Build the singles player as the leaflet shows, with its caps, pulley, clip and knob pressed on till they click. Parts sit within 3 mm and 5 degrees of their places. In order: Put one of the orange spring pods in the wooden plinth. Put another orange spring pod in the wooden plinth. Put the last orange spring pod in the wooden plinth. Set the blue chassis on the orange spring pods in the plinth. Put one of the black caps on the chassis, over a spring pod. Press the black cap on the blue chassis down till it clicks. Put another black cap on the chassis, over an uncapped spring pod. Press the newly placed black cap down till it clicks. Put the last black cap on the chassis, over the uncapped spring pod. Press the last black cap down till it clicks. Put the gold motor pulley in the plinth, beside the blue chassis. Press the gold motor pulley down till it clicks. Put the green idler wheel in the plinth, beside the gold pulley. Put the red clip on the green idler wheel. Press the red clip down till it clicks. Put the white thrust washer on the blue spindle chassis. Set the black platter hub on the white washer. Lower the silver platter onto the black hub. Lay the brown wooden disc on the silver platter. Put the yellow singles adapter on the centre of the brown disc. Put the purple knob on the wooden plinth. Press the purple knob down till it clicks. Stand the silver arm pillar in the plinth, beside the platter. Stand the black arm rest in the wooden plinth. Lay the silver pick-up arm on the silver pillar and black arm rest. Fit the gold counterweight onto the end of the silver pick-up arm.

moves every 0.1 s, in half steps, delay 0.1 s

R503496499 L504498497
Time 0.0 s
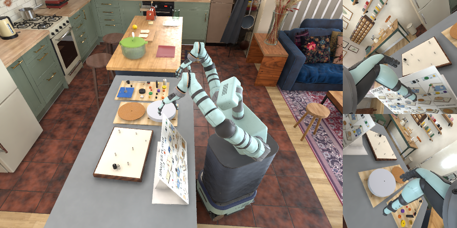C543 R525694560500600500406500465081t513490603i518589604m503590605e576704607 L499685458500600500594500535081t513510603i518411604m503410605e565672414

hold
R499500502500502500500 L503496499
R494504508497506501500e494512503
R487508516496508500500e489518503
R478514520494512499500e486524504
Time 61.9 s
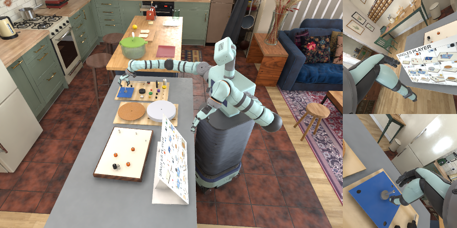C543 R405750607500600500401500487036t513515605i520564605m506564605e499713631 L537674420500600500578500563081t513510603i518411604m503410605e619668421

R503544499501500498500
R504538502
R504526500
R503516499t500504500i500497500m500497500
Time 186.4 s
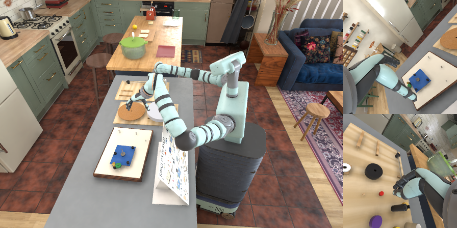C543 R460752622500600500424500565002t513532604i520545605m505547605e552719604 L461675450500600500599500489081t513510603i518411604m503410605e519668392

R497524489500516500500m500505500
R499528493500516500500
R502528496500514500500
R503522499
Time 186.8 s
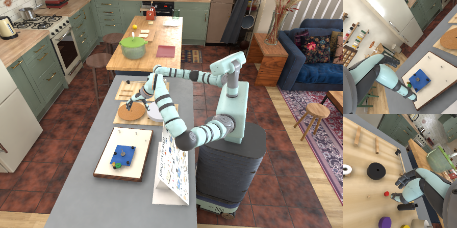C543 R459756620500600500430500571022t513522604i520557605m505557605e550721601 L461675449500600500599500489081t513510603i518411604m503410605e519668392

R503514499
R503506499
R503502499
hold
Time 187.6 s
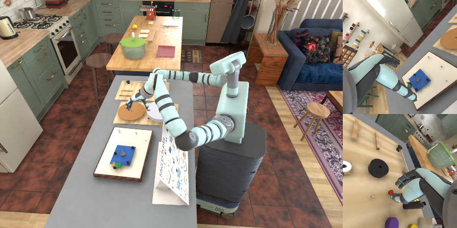C543 R458762620500600500434500575023t513522604i520557605m506557605e549723599 L461675449500600500599500489081t513510603i518411604m503410605e519668392

R503520499t500503500i500498500m500498500
R504510497t500505500i500496500m500495500
R503502499t500505500i500496500
Rt500504500i500495500m500495500
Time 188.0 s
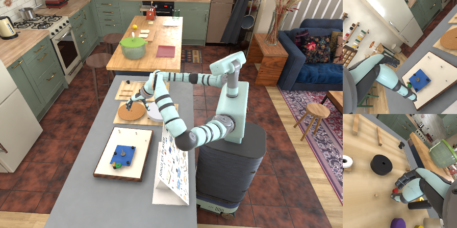C543 R458767620500600500434500575019t513524604i520556605m505555605e549724599 L461675450500600500599500489081t513510603i518411604m503410605e519668392

Rt500504500i500495500m500495500
Rt500504500i500495500m500495500
Rt500499500i500495500m499500500
Ri500495500m500501500
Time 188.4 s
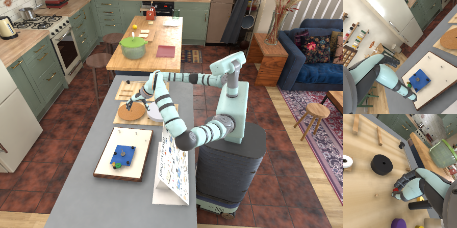C543 R458767620500600500434500575009t513528605i520550605m506550606e549724598 L461675449500600500599500489081t513510603i518411604m503410605e519668392

Ri500495500
Rt500502500i500495500m500499500
Rt500506499i500499499m500497499
hold
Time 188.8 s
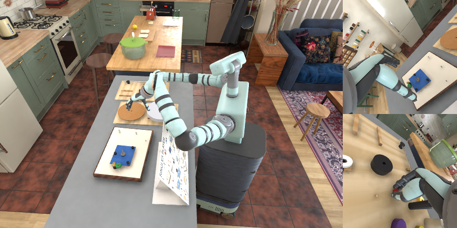C543 R458767620500600500434500575009t513526605i520545606m505551606e549724598 L461675449500600500599500489081t513510603i518411604m503410605e519668392

Rt500507499i499499499m500497499
Rt500505499
hold
Rt500503499
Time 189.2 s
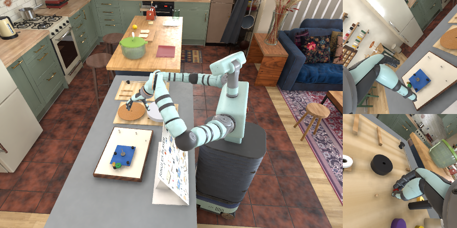C543 R458767620500600500434500575007t513529605i520545605m505550606e549724598 L461675449500600500599500489081t513510603i518411604m503410605e519668392

Rt500501500i500499500m500499500
Rt500499500i500501500m500501500
Rt500499500i500502500m500502500
Rt500498500i500503500m500502500
Rt500498500i500503500m500503500
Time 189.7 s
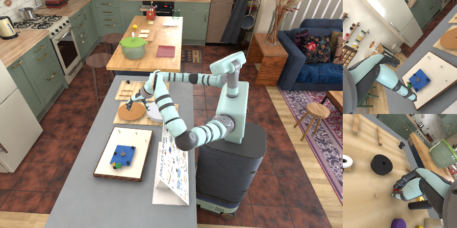C543 R458767620500600500434500575010t513527605i520547606m505552606e549724598 L461675449500600500599500489081t513510603i518411604m503410605e519668392

Rt500495500i500507500m500505500
Rt500497500i500507500m500502500
hold
hold
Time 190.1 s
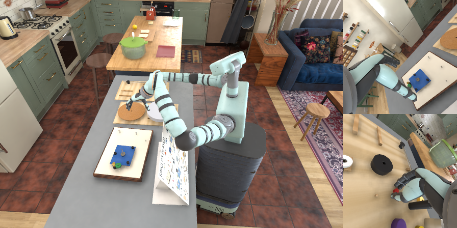C543 R458767620500600500434500575019t513523605i520554606m505555606e549724598 L461675449500600500599500489081t513510603i518411604m503410605e519668392

Rt500501500
hold
Rt500501499m500500499
R504498500
R505500503
R505500503
hold
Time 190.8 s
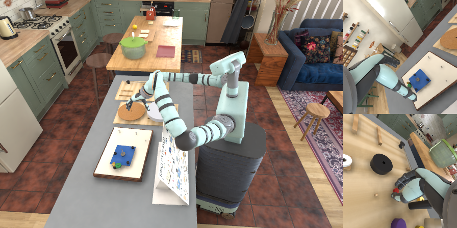C543 R458768620500600500434500575018t513524604i520555606m505555605e549725599 L461675449500600500599500489081t513510603i518411604m503410605e519668392

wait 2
Ri500499499
R503498499
hold
R503498499
Ri500501501
Rt500499501
Rt500501500i500499500m500498500
R504498500502500501500t500504500i500495500m500496500
Rt500505500m500496500
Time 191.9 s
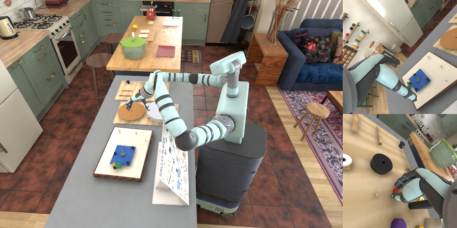C543 R458768620500600500434500575017t512525604i520554605m505554605e549725598 L461675449500600500599500489081t513510603i518411604m503410605e519668392

Ri500495500m500496500
Rt500506500i500495500m500496500
Rt500506499i500495500m500496500
Rt500502499i500494500m500501500
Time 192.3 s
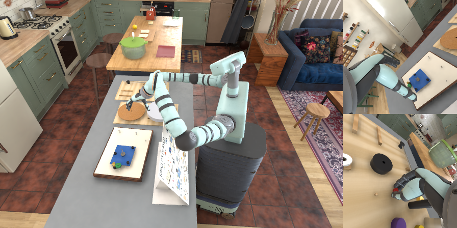C543 R459767620500600501434500575009t513527605i520548606m505549605e549725599 L461675449500600500599500489081t513510603i518411604m503410605e519668392

Rt500506498i500498499m500499499
Rt500507498
Rm500497500
Rm500497499
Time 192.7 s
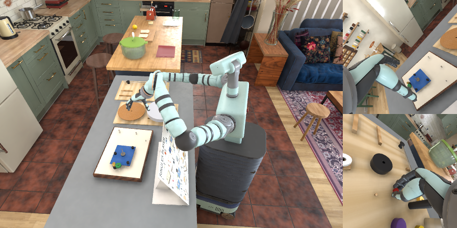C543 R458768620500600501434500575008t512527605i521547605m506549605e549725599 L461675449500600500599500489081t513510603i518411604m503410605e519668392

R503496499t501506499
R503492499
R502480501
R504468500499498502500
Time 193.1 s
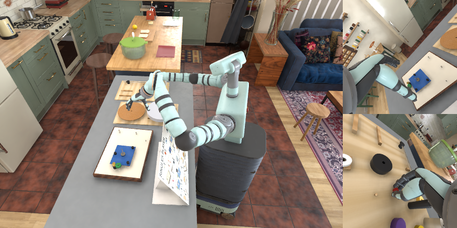C543 R458767620500600501434500575007t513528605i521547605m506549605e549725599 L461675449500600500599500489081t513510603i518411604m503410605e519668392

R506452501500490500500
R507438504500482500500
R513426514500476500500i499497499
R519422528500470500500
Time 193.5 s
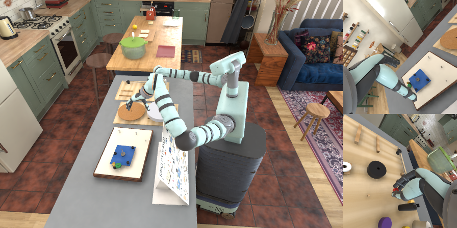C543 R459756621500600501427499568007t513528605i521547605m506549605e551722602 L461675449500600500599500489081t513510603i518411604m503410605e519668392

R528432545500466500500
R536446556500466500500
R537464558500470500500
R533480552498476499500
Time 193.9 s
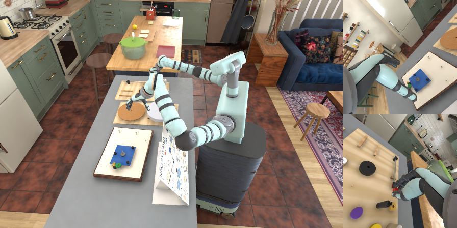C543 R465743631500600501412499548007t513528605i520547605m506549605e557716609 L461675450500600500599500489081t513510603i518411604m503410605e519668392

R525492538498482499500
R518496526500490500500
R510496510
R504496500500498500500
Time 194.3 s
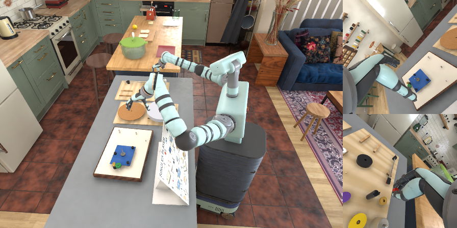C543 R470741639500600500407500538007t513528605i520547605m506549605e561715613 L461675450500600500599500489081t513510603i518411604m503410605e519668392

R503496499
hold
B500500501
B500499507
B500498518
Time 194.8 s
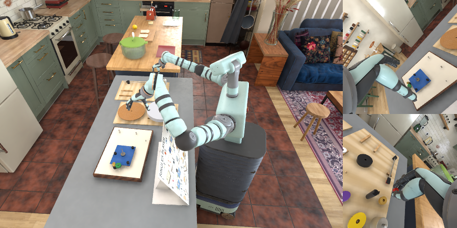C543 R470741639500600500407500537007t513528605i520547605m506549605e561715613 L461675449500600500599500489081t513510603i518411604m503410605e519668392

B500497530
B500495542
B500494552
B500494561
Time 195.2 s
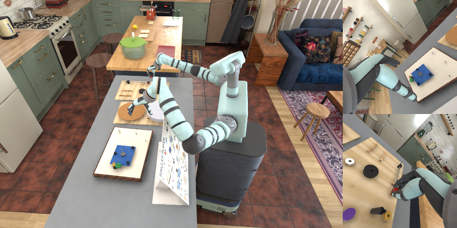C543 R460741630500600500405500530007t513528605i520547605m506549605e551715610 L465675441500600500600500496081t513510603i518411604m503410605e529668386

B500493568
B500492572
B500492574
B500492574
